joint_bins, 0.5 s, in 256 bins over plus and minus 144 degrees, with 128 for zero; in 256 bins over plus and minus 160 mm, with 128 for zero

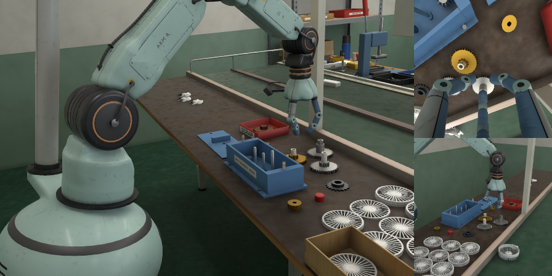R joints -1 31 83 -2 55 -13, 545 2 83, -1 -2 -100, 97 25 -1, 30, tips 0 -23 147, 20 11 146, -20 11 146. Torso joints 155. Camera -306 -776 466, 53 78 -33, 82 -58 -7

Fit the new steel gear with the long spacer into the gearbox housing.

137 125 133 131 126 117 53 128 128 128 128 128 128 128 128 128 128
